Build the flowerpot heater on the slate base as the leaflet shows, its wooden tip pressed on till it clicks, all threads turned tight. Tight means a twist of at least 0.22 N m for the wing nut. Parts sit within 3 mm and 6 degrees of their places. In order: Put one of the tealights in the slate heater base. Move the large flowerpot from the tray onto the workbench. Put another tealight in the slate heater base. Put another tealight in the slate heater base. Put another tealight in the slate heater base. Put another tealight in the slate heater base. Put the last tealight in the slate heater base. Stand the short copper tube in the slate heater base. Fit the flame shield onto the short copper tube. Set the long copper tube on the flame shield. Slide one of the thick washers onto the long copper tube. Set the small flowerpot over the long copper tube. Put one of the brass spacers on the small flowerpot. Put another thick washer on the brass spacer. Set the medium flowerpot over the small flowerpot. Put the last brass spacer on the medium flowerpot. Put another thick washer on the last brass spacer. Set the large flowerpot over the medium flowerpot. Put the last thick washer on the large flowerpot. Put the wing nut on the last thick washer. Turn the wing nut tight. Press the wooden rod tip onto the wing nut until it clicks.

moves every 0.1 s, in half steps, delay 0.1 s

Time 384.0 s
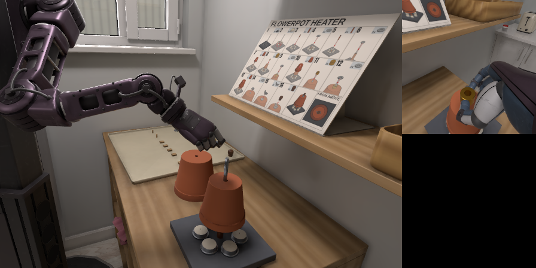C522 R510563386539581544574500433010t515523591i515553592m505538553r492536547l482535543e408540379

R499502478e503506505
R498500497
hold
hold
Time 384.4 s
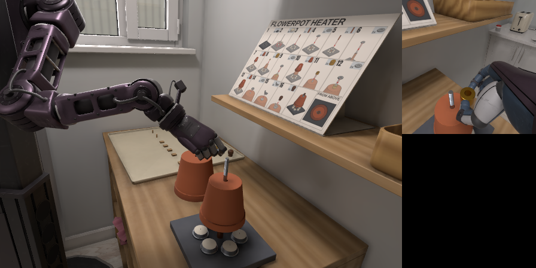C522 R510564379541581542572500430010t515523591i515553592m505538553r492536547l482535543e408540379

hold
hold
R498498505
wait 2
R499498503
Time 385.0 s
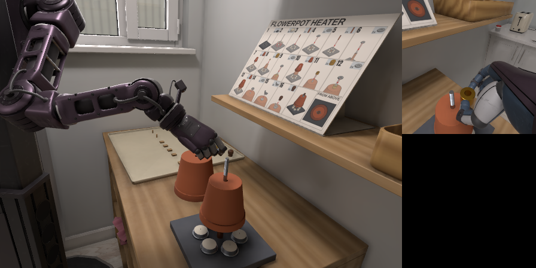C522 R511564380541581542572500430010t515523591i515553592m505538553r492536547l482535543e408541379

hold
hold
R509500508
R521500513
R534500520497502499500
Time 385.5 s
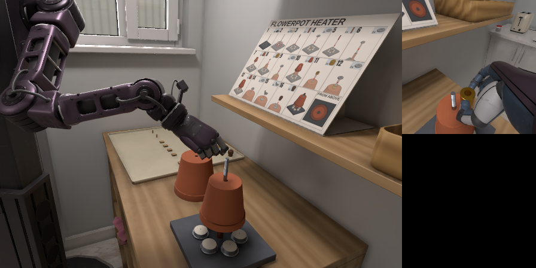C522 R512564381541581542572500430010t515523591i515553592m505538553r492536547l482535543e409541379

R541502523
R531508519499500498500
R515514510499500498500
R502510503
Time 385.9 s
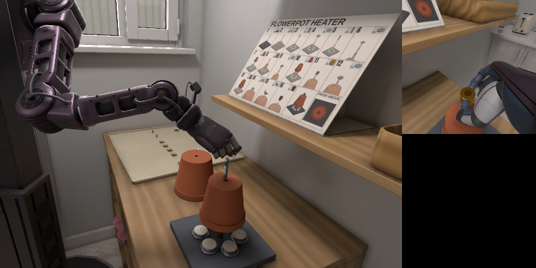C522 R520565384542581541571499430010t515523591i515553592m505538553r492536547l482535543e417542381

hold
hold
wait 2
R499502503499500498500
R499504503498500497500
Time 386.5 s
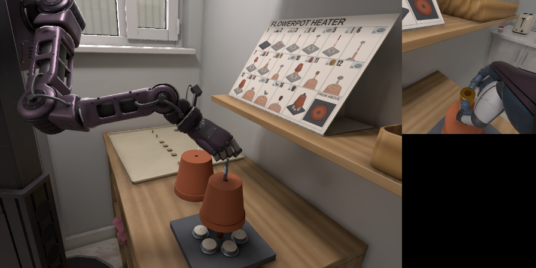C522 R520566384542581541571498430010t515523591i515553592m505538553r492536547l482535543e417543382

R498508501
R498508501
R497510502
R498510504
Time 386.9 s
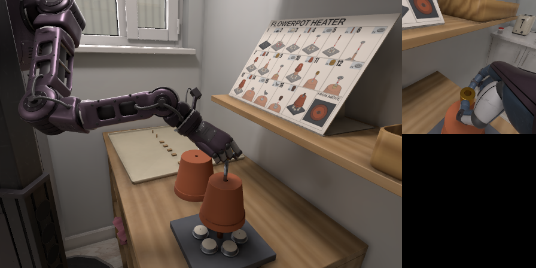C522 R520568384543581540571497430010t515523591i515553592m505538553r492536547l482535543e417544383

R498512504
R499510503
R498510501
R497508502t499504498i501493497
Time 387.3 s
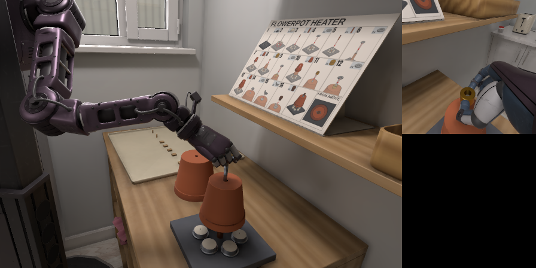C522 R520571384543581540571497430010t515523591i515553592m505538553r492536547l482535543e417545384

hold
hold
hold
R498512501501500497500
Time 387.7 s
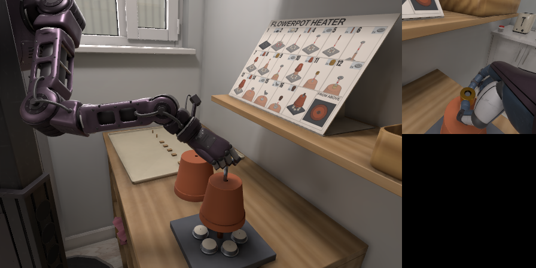C522 R520572384543581540571497430010t514523591i515553592m505538553r492536547l482535543e416545384

R498528501
R498538501501500497500
R498538501501500497500
R498530501
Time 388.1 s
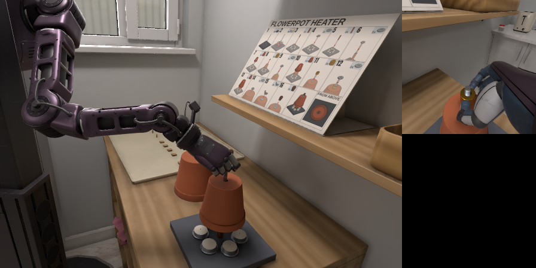C522 R520577384544580541571496430010t514523591i515553592m505538553r492536547l482535543e416547386

R499520503
R498518501
R499516503
hold
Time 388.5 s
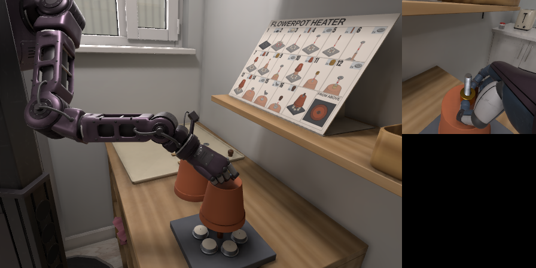C522 R520582384545579541571496430010t514523591i515553592m505538553r492536547l482535543e416548388

hold
hold
Rt500502499i501496499
Rt501500500i500499500
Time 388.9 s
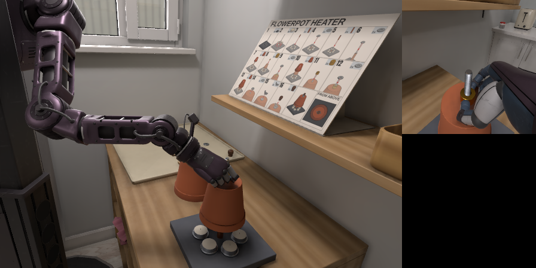C522 R520584384545579541571496430010t514523591i515553592m505538553r492536547l482535543e416549388

R499496503t500498500i500502500
R498494501t499495500i499504499
R493486495t499493500i499508499m500499502r500500501l500500501
R482478489m500500505r500497503l501498502
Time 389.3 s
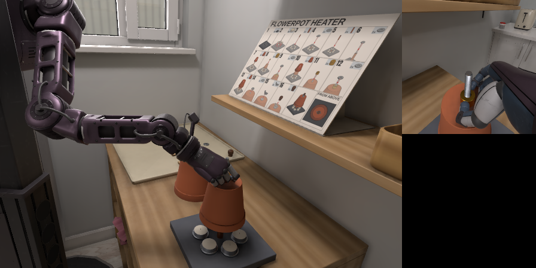C522 R520583384545579541571496430015t514519591i515557592m505538553r492536547l482535543e416549388

R470472480t500499500m500499506r500498505l500498504
R460472474i500501500m500500505r500499503l500499503
R463476475m500500504r500500502
R471484482m500500503r500500502l500501503
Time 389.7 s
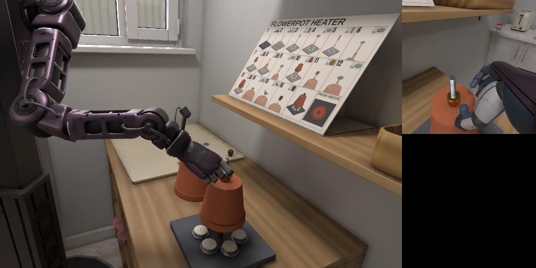C522 R514578379545579541571496430020t514517591i514562592m505537560r492534551l482533546e411546384

R483492491
Rr500500502l500500501
Rr500500502l500500501
Rr500500502l501499501
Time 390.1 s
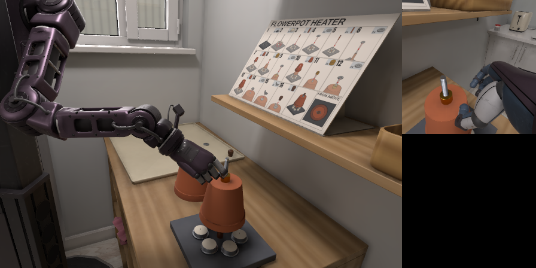C522 R511576377545579541571496430020t514517591i514562592m505536562r492533554l482534549e407544382

hold
R495496512499498498500t498494500i499505500
R493492532499492498500
R490488559498486501500
R486484584498482501500t501498500
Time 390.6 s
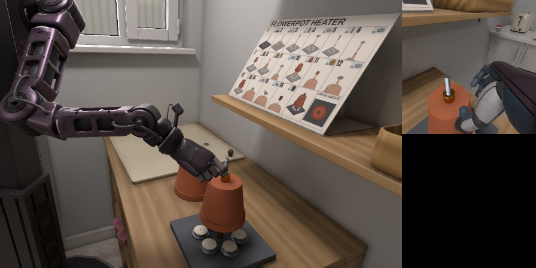C522 R511576379545579542573495432026t512513591i513566592m505536562r492533555l482533550e406545383

R483482599498478501500i500501500
R481480608498476501500
R480480610498474501500
R480480610498474501500
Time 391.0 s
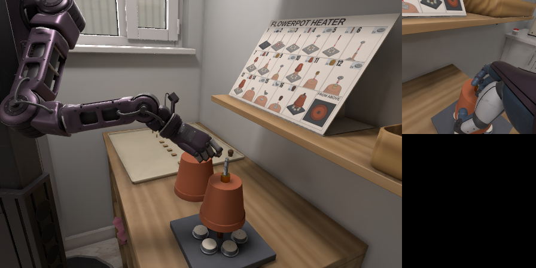C522 R508572399537580546582495443028t513511591i513568591m505536562r492533555l482533550e405547385

R480480610498474501500
R480480610498472501500
R480480610498472501500
R480480610498474501500
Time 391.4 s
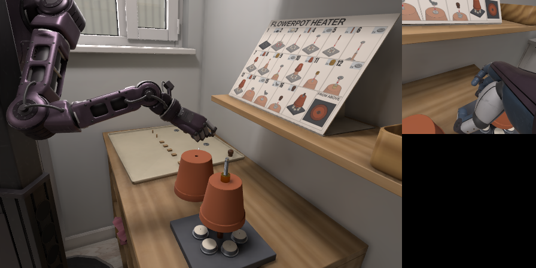C522 R503568421528581551591494459028t513511591i513568591m505536562r492533555l482533550e407549387

R482480609498474501500
R482480609498474501500
R480480610498474501500
R482480609498474501500e558498518
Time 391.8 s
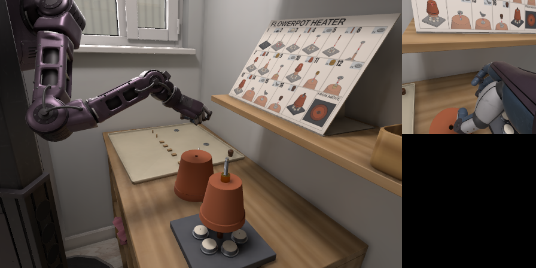C522 R500564444517582554597494477028t513511591i513568591m505536562r492533555l482533550e414552392

R482480609498474501500e569488512
R481482608498476501500e571492524
R479480609498476501500e572498537
R480480610497474499500e583484533
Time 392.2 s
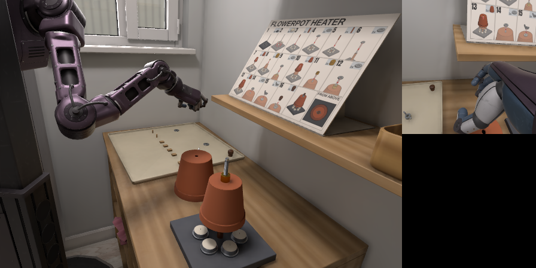C522 R496560467507583555600495495028t513511591i513568591m505536562r492533555l482533550e427552397

R481480612497474499500e595466529
R482482609498474501500e595460538
R481480608498474501500e591456547
R479480609498474501500e588454558
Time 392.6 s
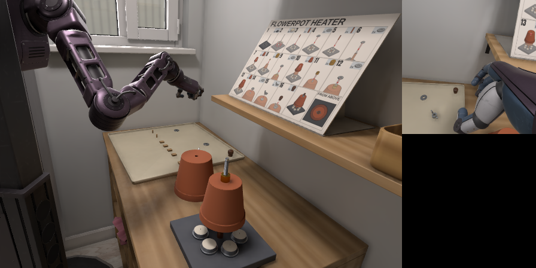C522 R492556490497584554599495513028t513511591i513568591m505536562r492533555l482533550e446547404

R480480610498474501500e577458571
R482480609498474501500e566464580
R482480609498476501500e556464586
R480480610498476501500
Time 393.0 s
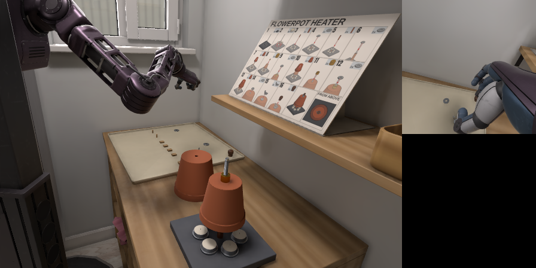C522 R488553513487585551595496532028t513511591i513568591m505536562r492533555l482533550e462538419

R480478610498474501500
R482478609499474503500
R483478608499476503500
R483478608500476500500
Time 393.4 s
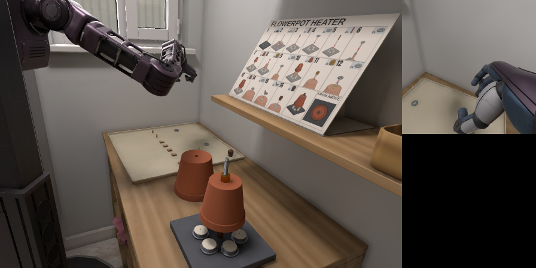C522 R483549536477586545587498548028t513511591i513568591m505536562r492533555l482533550e471530438

R483478611500474500500
R481478612500474500500
R480478610500474500500
R480480606501476502500
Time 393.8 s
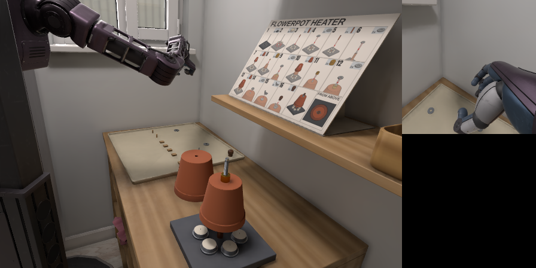C522 R480545558469587539577499563029t513511591i513568591m505536562r492533555l482533550e469526461

R481480591501480502500
R484484569502484499500
R487490542502490499500
R492494518
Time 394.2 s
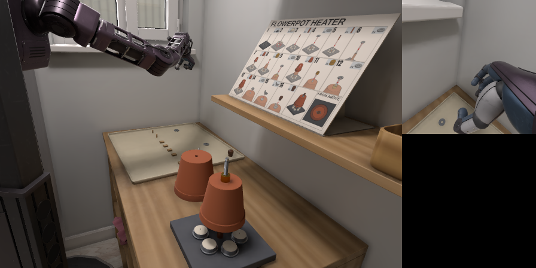C522 R477542577463587533567500574029t513511591i513568591m505536562r492533555l482533550e461522481

R495496503
hold
hold
hold
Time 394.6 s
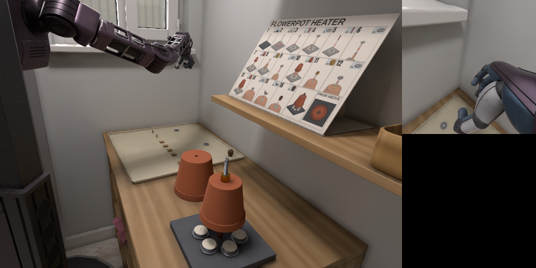C522 R476541579462587533566500575029t513511591i513568591m505536562r492533555l482533550e460521484

hold
R495498496
R496498493
hold
hold
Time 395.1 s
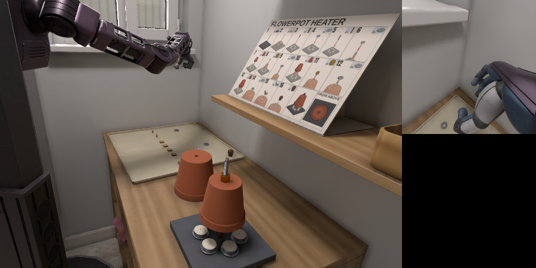C522 R476541579462587533566500575029t513511591i513568591m505536562r492533555l482533550e460521483

hold
hold
R497502499
R497508499e500508500
R496516498e500518500
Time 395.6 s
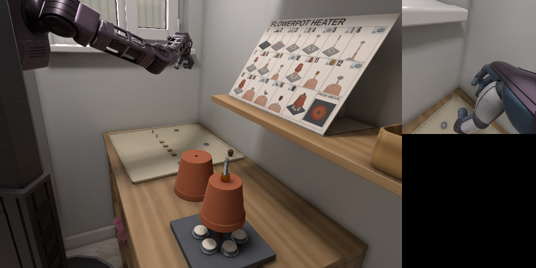C522 R476542579462587533566500575029t513511591i513568591m505536562r492533555l482533550e460521483

R498522497e500526500
R496530498e500532500
R497536499e500536500
R497544499e500542500
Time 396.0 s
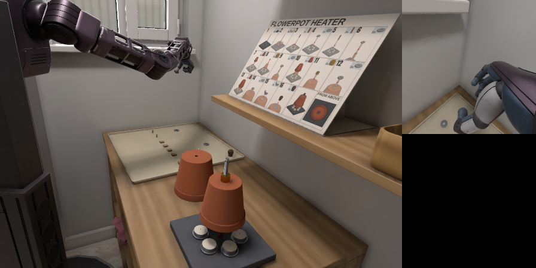C522 R476548579462587533566500575029t513511591i513568591m505536562r492533555l482533550e460526483

R499548498e499546498
R498548497e499546498
R496540498e500542500
R496540498e500542500
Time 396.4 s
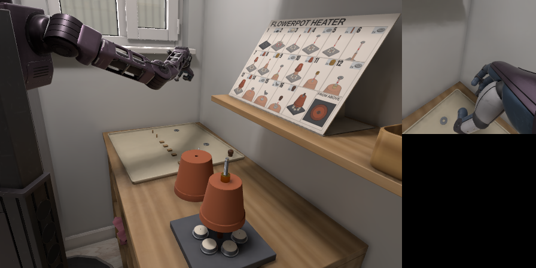C522 R476558579462587533566500575029t513511591i513568591m505536562r492533555l482533550e460536483

R496538498e500540500
R497536499e500536500
R497534499e501536502
R499538498e502540499
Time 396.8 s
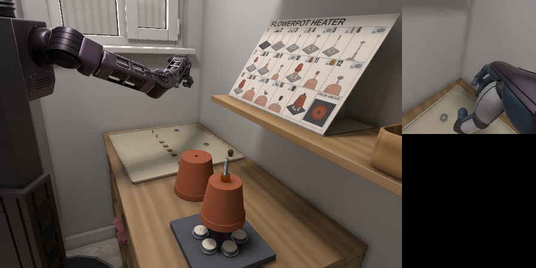C522 R476566579462587533566500575029t513511591i513568591m505536562r492533555l482533550e460544483

R498542497e502544499
R498544497e500544500
R497538499e500540500
R497538499e501540502
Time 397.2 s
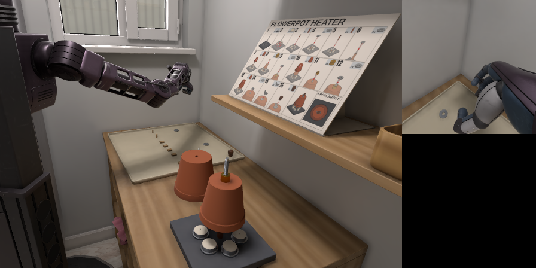C522 R476575579462587533566500575029t513511591i513568591m505536562r492533555l482533550e460553483

R497540499e500542500
R498540497e500542500
R498538497e500540500
R496538498e500540500
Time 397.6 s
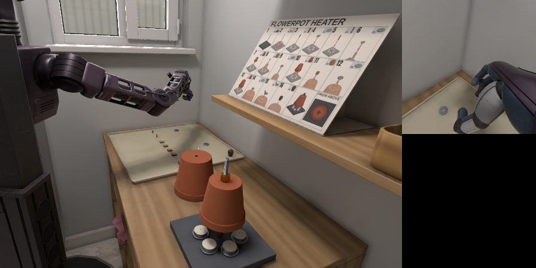C522 R476584579462587533566500575029t513511591i513568591m505536562r492533555l482533550e460562483

R497538499e500540500
R497538499e501540502
R499542498e500542500
R499540498e500542500
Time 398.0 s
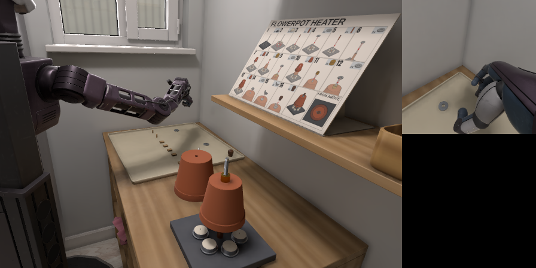C522 R476592579462587533566500575029t513511591i513568591m505536562r492533555l482533550e460570483

R497538499e500542500
R496540498e500544500
R496542498e500544500
R499540498e500542500
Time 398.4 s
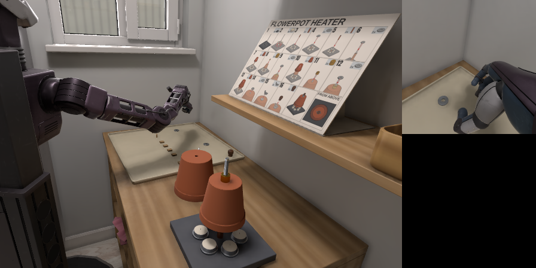C522 R476601579462587533566500575029t513511591i513568591m505536562r492533555l482533550e460579483

R499542498e500542500
R499538498e500540500
R497536499e500538500
R497538499e500540500
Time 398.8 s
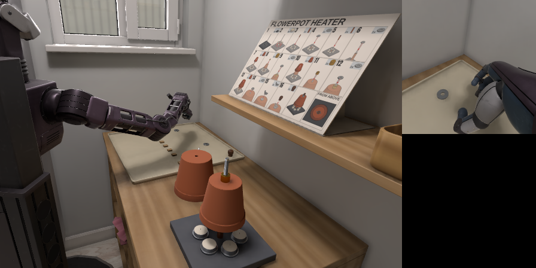C522 R476610579462587533566500575029t513511591i513568591m505536562r492533555l482533550e460588483

R497540499e500542500
R498542497e500544500
R498538497e502540499
R497538499e500538500
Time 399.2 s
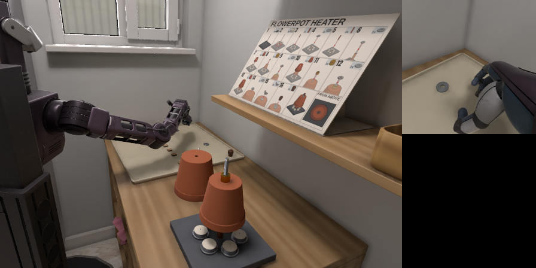C522 R476619579462587533566500575029t513511591i513568591m505536562r492533555l482533550e460597483

R497536499e501538502
R497534499e501538502
R499528498e503536501
R499520498e501528502
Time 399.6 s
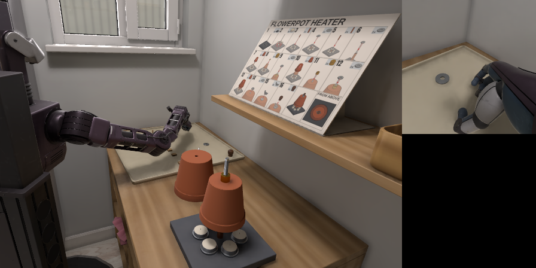C522 R476627579462587533566500575029t513511591i513568591m505536562r492533555l482533550e460605483

R499510498e500516500
R497502499
hold
hold
R493492511502506499500
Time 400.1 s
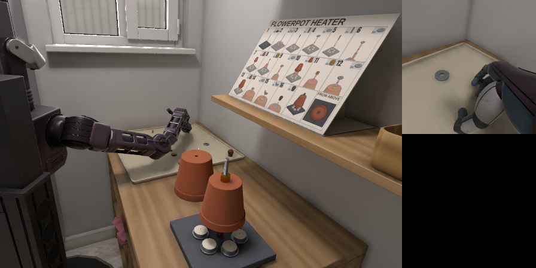C522 R476629579462587533566500575029t513511591i513568591m505536562r492533555l482533550e460609483

R489480525502514499500
R487470537502522499500
R489468541502528499500
R493474532502532499500
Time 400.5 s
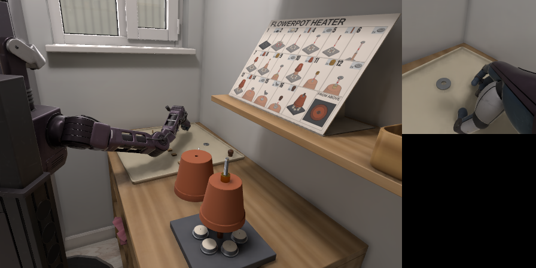C522 R474625584466586537572499569029t513511591i513568591m505536562r492533555l482533550e457607487

R500484516500532500500
R506492506498524501500
R504496502498516501500
R501498502499510498500
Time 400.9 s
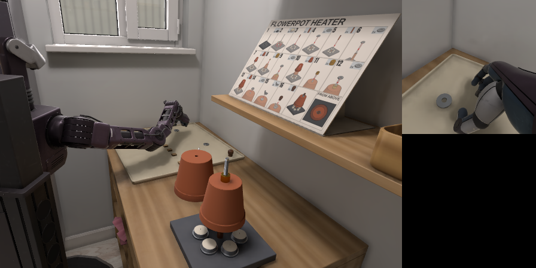C522 R475622589474586543585500553029t513511591i513568591m505536562r492533555l482533550e453605493

hold
R499498498500500500500
R498498497
hold
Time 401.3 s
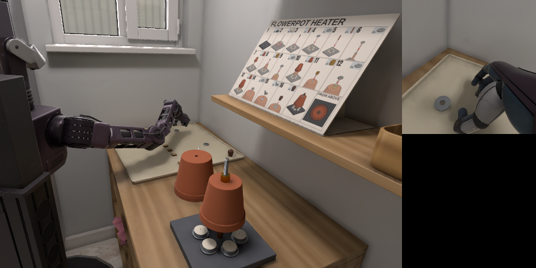C522 R475622589476587543587500549029t513511591i513568591m505536562r492533555l482533550e452604494

hold
R493506508
R486514520
R478524533
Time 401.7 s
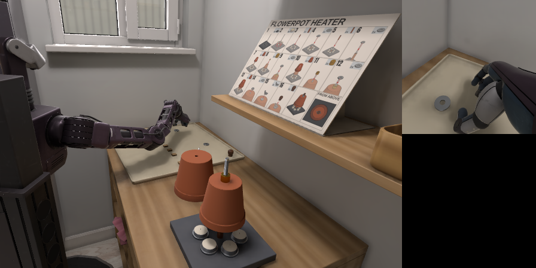C522 R475622589476587543587500549029t513511591i513568591m505536562r492533555l482533550e452604494

R476530539
R478530533
R483528523
R491526512
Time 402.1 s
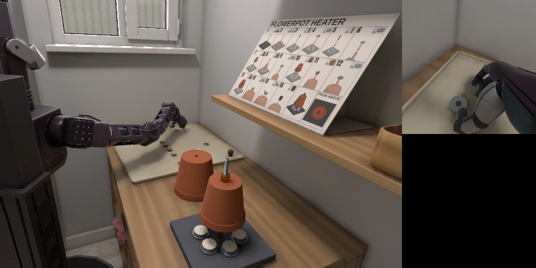C522 R470628597475587543587500549029t513511591i513568591m505536562r492533555l482533550e445602500

R496522505
R497514499
hold
hold
